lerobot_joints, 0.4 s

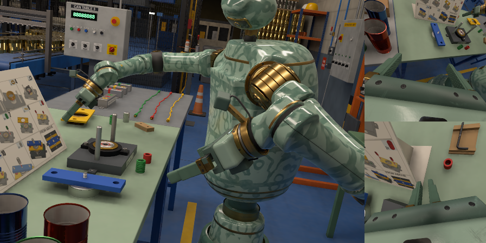R joints 87 48 -91 99 -140 60 42, 618 -201 99, 59 21 -78, 13 -98 -17, 15. L joints -39 49 73 119 -95 99 -68, 310 462 215, 59 -55 -59, -60 -79 14, 110. Torso joints 323. Base. Camera 466 1118 470, -19 -95 -25, -98 16 13
{"right_j1.pos": 87.3, "right_j2.pos": 47.7, "right_j3.pos": -90.6, "right_j4.pos": 99.1, "right_j5.pos": -139.8, "right_j6.pos": 59.9, "right_j7.pos": 42.5, "right_grip.pos": 14, "left_j1.pos": -39.0, "left_j2.pos": 49.1, "left_j3.pos": 73.3, "left_j4.pos": 118.9, "left_j5.pos": -95.4, "left_j6.pos": 99.4, "left_j7.pos": -67.5, "left_grip.pos": 100, "t1.pos": 323.1, "forward.pos": 0.0, "left.pos": 0.0, "turn_left.pos": 0.0}

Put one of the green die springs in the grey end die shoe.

{"right_j1.pos": 93.1, "right_j2.pos": 46.9, "right_j3.pos": -93.5, "right_j4.pos": 112.8, "right_j5.pos": -133.5, "right_j6.pos": 68.8, "right_j7.pos": 32.4, "right_grip.pos": 14, "left_j1.pos": -39.0, "left_j2.pos": 49.1, "left_j3.pos": 73.2, "left_j4.pos": 118.9, "left_j5.pos": -95.4, "left_j6.pos": 99.3, "left_j7.pos": -67.5, "left_grip.pos": 100, "t1.pos": 323.4, "forward.pos": 0.1, "left.pos": 0.1, "turn_left.pos": 0.0}
